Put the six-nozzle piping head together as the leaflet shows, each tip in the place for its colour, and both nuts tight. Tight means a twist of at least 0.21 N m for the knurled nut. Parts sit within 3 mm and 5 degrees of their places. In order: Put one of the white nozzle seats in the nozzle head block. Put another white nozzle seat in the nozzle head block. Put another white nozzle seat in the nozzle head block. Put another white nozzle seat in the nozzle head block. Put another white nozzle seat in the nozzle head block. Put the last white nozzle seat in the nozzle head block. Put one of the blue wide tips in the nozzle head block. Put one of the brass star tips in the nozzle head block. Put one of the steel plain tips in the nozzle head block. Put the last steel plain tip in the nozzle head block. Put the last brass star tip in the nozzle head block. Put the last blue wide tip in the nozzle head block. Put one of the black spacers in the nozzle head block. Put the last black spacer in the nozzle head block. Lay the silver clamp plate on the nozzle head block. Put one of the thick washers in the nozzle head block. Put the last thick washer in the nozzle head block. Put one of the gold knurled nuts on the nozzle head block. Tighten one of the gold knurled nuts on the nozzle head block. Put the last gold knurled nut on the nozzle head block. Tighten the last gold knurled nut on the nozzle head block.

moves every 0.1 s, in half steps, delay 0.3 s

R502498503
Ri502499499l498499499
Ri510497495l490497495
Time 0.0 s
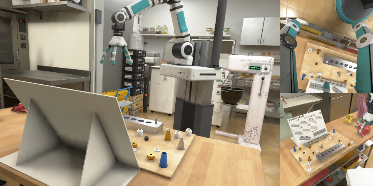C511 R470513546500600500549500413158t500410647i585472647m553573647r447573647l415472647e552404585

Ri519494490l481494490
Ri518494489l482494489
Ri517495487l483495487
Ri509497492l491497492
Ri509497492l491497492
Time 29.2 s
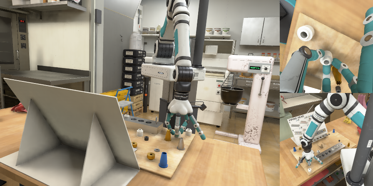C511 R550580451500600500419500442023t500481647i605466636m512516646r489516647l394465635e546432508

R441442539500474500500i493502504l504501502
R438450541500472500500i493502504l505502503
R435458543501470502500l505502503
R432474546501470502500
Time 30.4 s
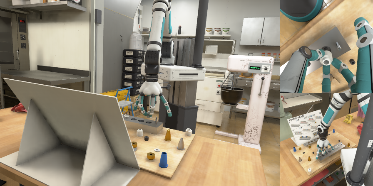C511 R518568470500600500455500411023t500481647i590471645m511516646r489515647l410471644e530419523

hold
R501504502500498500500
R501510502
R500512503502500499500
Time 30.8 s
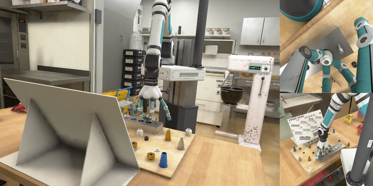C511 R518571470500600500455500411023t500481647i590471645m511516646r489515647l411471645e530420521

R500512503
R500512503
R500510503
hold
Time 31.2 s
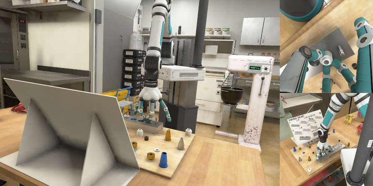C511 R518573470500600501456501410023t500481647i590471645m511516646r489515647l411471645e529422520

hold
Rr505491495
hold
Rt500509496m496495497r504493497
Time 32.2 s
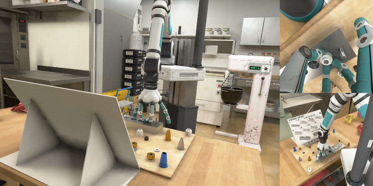C511 R518575470501600501456501410024t500479647i590471645m512516647r488516647l411471645e529423518

R501478502t500493500i508498496m504505500r495507500l492498496
R507462502t500495500i513496492m503505500r496505500l487496492
R529450498i516495489l487496492
R554448492i514495489l487496491
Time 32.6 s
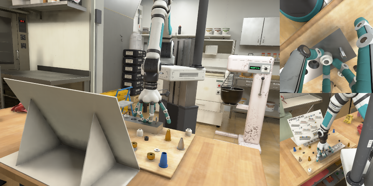C511 R518575470501600501456501410028t500478647i590471645m513517647r487518647l411471645e529423518

R575460487i510497492l490497492
R585478484i506498495l491497493
R591494482i504499497l494498495
R591504482497500500500
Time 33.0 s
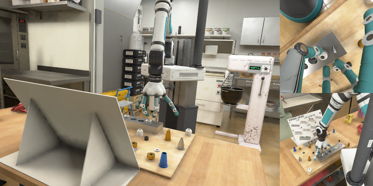C511 R524565469500600501456501410039t500473647i606466635m516522647r484522647l397466637e533417524

R591512485
R588520484l498499498
R578534484
R566544488l498499498
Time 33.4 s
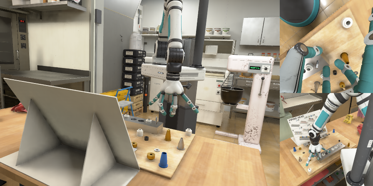C511 R544563465500600500456500410039t500473647i613463629m516522647r484523647l388464630e543417524

R542542493
R520534497
R506518501
hold
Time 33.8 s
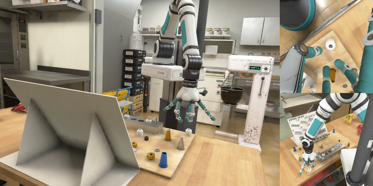C511 R561571461500600500456500410039t500473647i613464629m516522647r484523647l387463629e552423518

R500498503
hold
R500500503
R500508503
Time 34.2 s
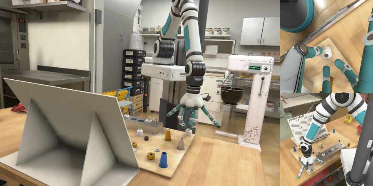C511 R564575461500600500456500410039t500473647i613464629m516522647r484523647l387463629e554426515

R500518500
R500522500
R500520503t500502500m499498500r502498500
R500516503t500505500m497496500r504495500
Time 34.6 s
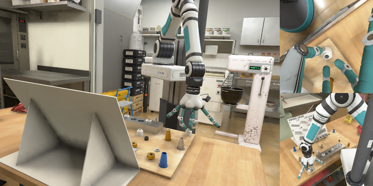C511 R564577461500600500456500410039t500473647i613464629m516522647r484523647l387463629e554427514

R500510503t500505500m497496500
R500504503t500505500m497496500r504495499
Rt500505500m497496500r504494499
Rt500505500m497496500
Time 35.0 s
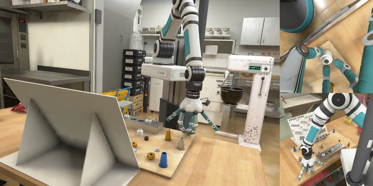C511 R564581461500600500456500410033t500476647i613464629m514520647r486520647l387463629e555430511

Rt500501500m497495500r500499500
Rt500505498m498497498r503496498l501501501
Rt500509495i497501503m496494496r505493496l503501503
Ri493502506l507502506
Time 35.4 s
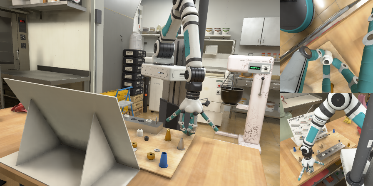C511 R564581461500600500456500410025t500479648i613464629m512516648r488516648l387463629e555430511

R498496501i492502506
R497480502i493502505r505493496l506502505
R491460504i494502505l506502505
R470444510i494502504l506502505
R449438515i494502504l506502504
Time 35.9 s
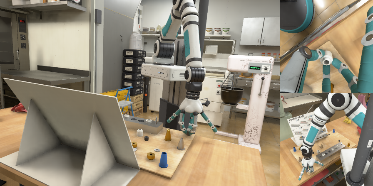C511 R564581461500600500456500410023t500481647i607465635m512516647r489516647l393465634e555430511

R430442520i495502503m495494496l503501502
R420450523i494502503
R412460523t500509495i494502503m495493496r505492495l503501502
R411468524501500502500t500510494i495502503m495493495r506491494
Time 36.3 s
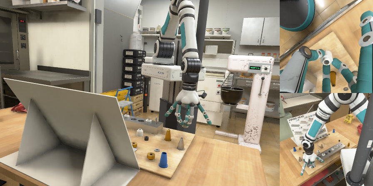C511 R558571462500600499456500410023t500480647i599468640m512516647r489516647l400467640e550422518

R410476527t500511494i495501502m494492495
R408482527
R406494528m495493496r506492495
R409504525
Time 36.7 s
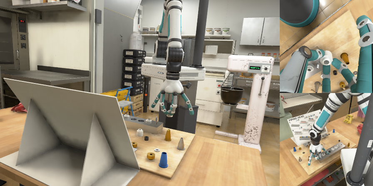C511 R539562467501600500456500410023t500480646i593470643m511516647r489515647l403468642e541416526

R420526523
R434542519
R461546511
R486540505
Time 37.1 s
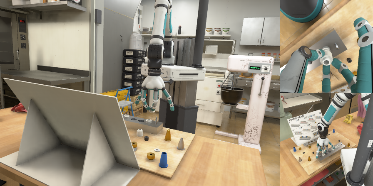C511 R519560472501600500456500410023t500480646i589471645m511516646r489515646l404468642e531414530

R498522504
hold
hold
hold
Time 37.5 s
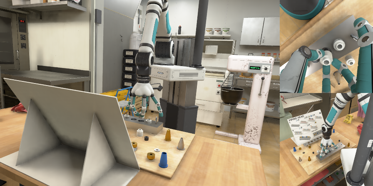C511 R509570474500600500456500410023t500480646i589471645m511516646r489515646l404468642e525419524

R501504502
R501512502502500499500
R502514503
R500512503
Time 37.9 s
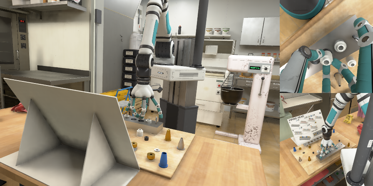C511 R509571475500600500456500410023t500480646i589471645m511516646r489515646l404468642e525420523

R500510503
R500510503
R501506502
hold
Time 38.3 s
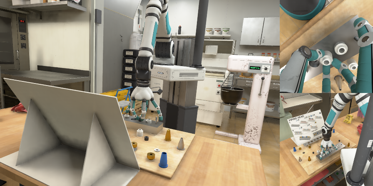C511 R509574475501600501456501410023t500480646i589471645m511516646r489515646l404468642e524422521

hold
R502498503t500506498m497496498r503496498
Rt500499500m500499500r501500500
Rm500501500r500501500
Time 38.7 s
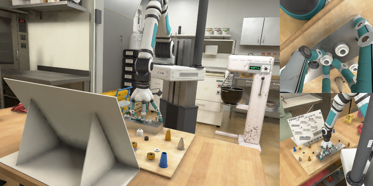C511 R509575475500600501456501410023t500480646i589471645m511516646r489515646l404468642e524423520

R500498503m501501500r500501500
Rt500500499r499501500
R500494503t500499500i502500499m501501500r499501500l499500499
R500482500t500495500i503499499m503504500r496505500l498499499
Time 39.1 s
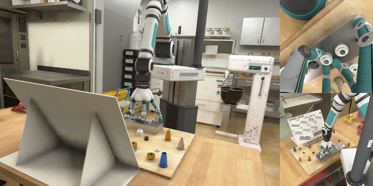C511 R509575475500600501456501410025t500478647i589471645m512517647r488516647l404468642e524423520

R501470494500494500500t500494500i513496493m503505500r496505500l491497494
R500472473502476496500t500496500i516495491m503504500l491497493
R497480450502460493500t500500499i515495490m501501500r499501500
R496492438502452493500t500501500i510497492l496499497
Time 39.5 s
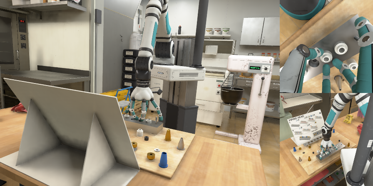C511 R509573474501600501456501410032t500475647i592470644m514519647r486519647l402468641e524422521

R497500435502450493500l489497490
R496508438504450495500l490497491
R497514445504454495500
R499520461502468496500l494498494
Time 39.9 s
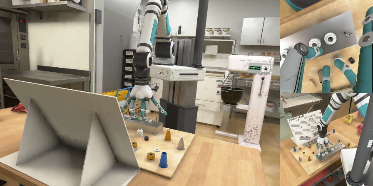C511 R509570463504600504486504401037t500474646i607465634m516521647r484521647l396466637e524424519

R500522480502482499500l496499496
R501512494
R502502499l496499496
Rl496499496
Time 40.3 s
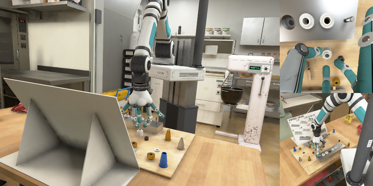C511 R508574452506599508515507401037t500474647i607465635m516521647r484521647l391464632e523432511

hold
R500500503
R500508503
R501518504
R501522504
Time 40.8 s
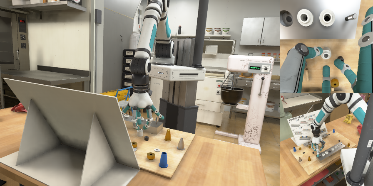C511 R508575451506599509517507402037t500474647i607465635m516521647r484521647l391465632e523434509

R501522502t500502500i506498494m499499500r501499500
R501518502t500505500m497496500r503496500
R501510502t500505500r503496500
R500504503t500505500m497496500r503496500
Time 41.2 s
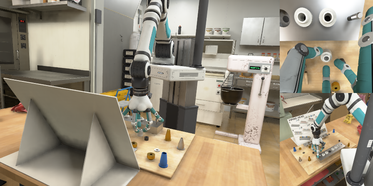C511 R508578451506599509517508402037t500474647i607465635m516521647r484521647l391465632e522436508

Rt500505500m497496500r503496500
Rt500505500m497496500r503496500
Rt500503498i504499496m498498498r502498498l497499497
Rt500507496i502499498m496495496r504495496l499499499
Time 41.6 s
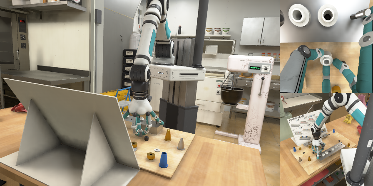C511 R508582451506599508517507402027t500479647i608465633m513517647r487517647l391465632e522438506

R501496504t500511493i498501501m494492494r506492494l503500502
R499480508500504500500i496501504l505501504
R496466518500510500500i495502504l506502505
R491462542500524500500i496501503l504501503
R484464562500538500500t500509495i496501503l502501502
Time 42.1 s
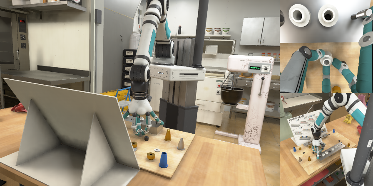C511 R508582451506599509517507402024t500481646i607465634m512516646r488516646l392465634e522438506

R481466574500546500500
R480470577500548500500
R480476577500548500500
R483482570500544500500
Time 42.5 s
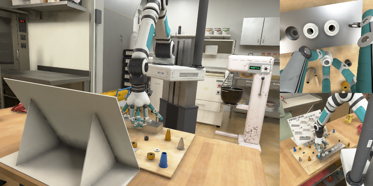C511 R506574459507599507499507400023t500481646i602467639m512516646r488516646l399467639e521430513

R487496552500532500500
R491508532502518499500
R498508514502508499500
R501502504
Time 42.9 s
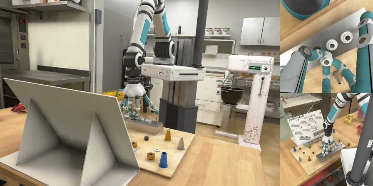C511 R501569475509599504464507407023t500481646i600467640m512516646r488516646l401468641e518421524

hold
hold
R501504504
R501510504501500502500
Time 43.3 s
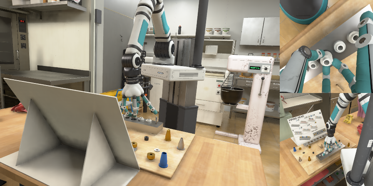C511 R500571479510599503456508411023t500481646i600467640m512516646r488516646l401468641e517421525

R500512503
R501512502498500501500
R500510503
R501508504
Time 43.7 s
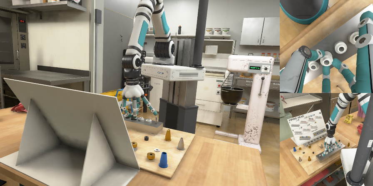C511 R500572479510599504456508411023t500481646i600467640m512516646r488516646l401468641e517422524

hold
hold
hold
Rt500505498m497496498r503497498l499500500
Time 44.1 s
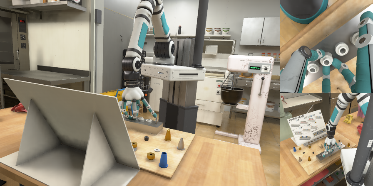C511 R500575479509600503456507411023t500481646i600467640m512516646r488516646l401468641e516423522

R501496502t500499500m500499500r500499500
Rm500501500r500501500
Rm500501500r500501500
Rt500500499m500501500r500501500l501500501
R501494502t500499500m501501500r499501500
R502480496t500495500i501500499m503504499r497504499l499500500
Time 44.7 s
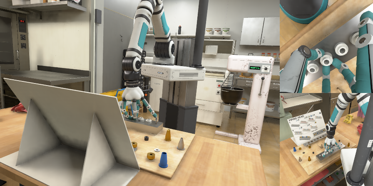C511 R500575479509600503456507411026t500479647i600467640m512517647r487517646l401468641e516423522

R507466482t500494501i506498495m503504500r497504500l493498495
R517470450i505498496l494498496
R529482418500500503500t500499500i512496490m501501500r500501500l490496492
R531490402498500504500l492497493
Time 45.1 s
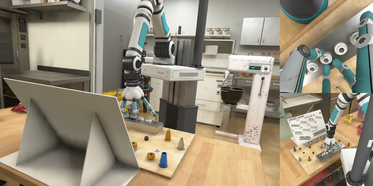C511 R500573479509600503456507411030t500477646i599468640m513519646r486518646l401468641e517422523

R532492399498500504500i508498494
R531494402l496499496
R534496402497500502500i504499497l497499497
R533496400498500504500i504499496
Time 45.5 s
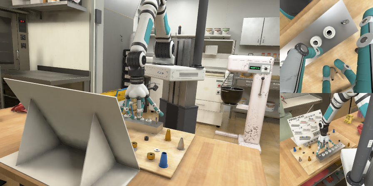C511 R506569462508600503456506411036t500474647i605466636m515521646r485521646l392465634e521425519

R533498400498500504500i503499497
R533500400497500502500i503499497
R533500400497500502500
R533500400497500502500i504499496
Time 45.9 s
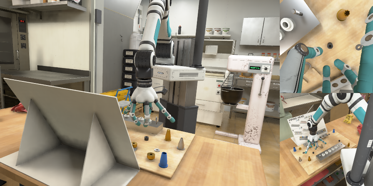C511 R513568440505600503456505411036t500474646i610464632m515521646r485521646l388463630e526433509

R531502402497500502500
R530504410498500504500
R526504418496500505500
R523506430
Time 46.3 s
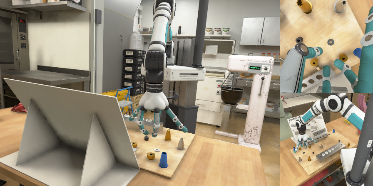C511 R520568417503600502455503411036t500474646i611464631m516521646r485521646l388463629e530447499

R518510447
R513508470
R506502491
hold
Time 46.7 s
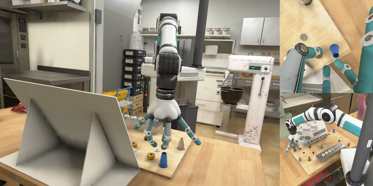C511 R526570398500600501455501411036t500474646i611464631m516521646r485521646l388463629e534466491

hold
hold
R500500503
R501512504
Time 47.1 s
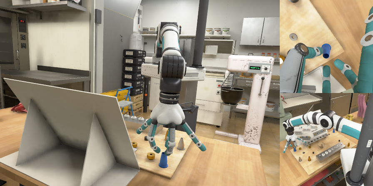C511 R528571394500600501455501411036t500474646i611464631m516521646r485521646l388463629e535473490

R501526504
R501534504
R501534504t500501500i502499498
R501526504t500505500m498497500r502497500
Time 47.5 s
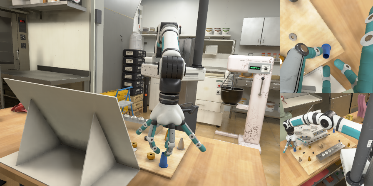C511 R527573394500600500455500411036t500474646i611464631m516521646r485521646l388463629e535474489

R500516503
Rt500505500m498497500r502497500
R501500504t500505500m498497500r502497500
Rt500505500m498497500r502497500
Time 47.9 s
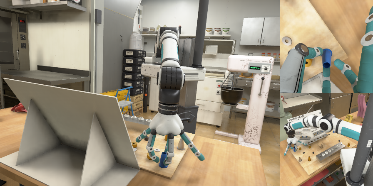C511 R527580394500600501455501411034t500475647i611464631m515521646r485521646l388463629e535480489

Rt500505500m498497500r502497500
Rt500505500m497497500r502496500
Rt500500499m497496500r502496500
Rt500503498m499498499r501498499
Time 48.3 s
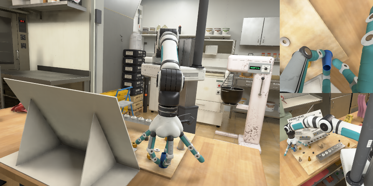C511 R527581394500600500455500411024t500482647i611464631m513517646r488517646l388463629e535481489

Rt500507496i499500501m497496497r503496497l504501503
Rt500512494i496501504m495494495r505494495l506502505
R500494507i493502506m495493495l506502505
R498480514i493502506r505493496l506502505
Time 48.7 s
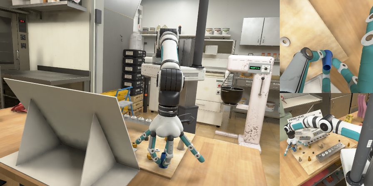C511 R527581394500600500455500411020t500483647i611464631m511515647r489515647l388463629e535481489

R495466524i494502505m495492496l506502505
R492462546i495502504l506502504
R489468566l506502504
R484470579r505494496l506502504
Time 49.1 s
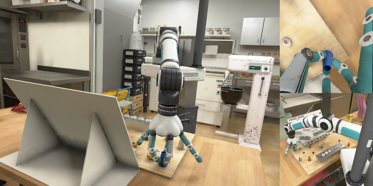C511 R527580395500600500455500411019t500485646i605466636m511515646r489515646l394465635e535478489

R483470590i499500501l507502504
R480470600l507502504
R479474603l506502503
R479476603l505502503
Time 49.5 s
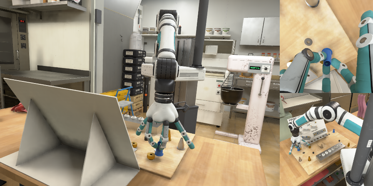C511 R524573407500600500455500411015t500487645i601468640m510514646r490513645l401468640e533457494

R479476603
R479476603
R479480603
R479482603
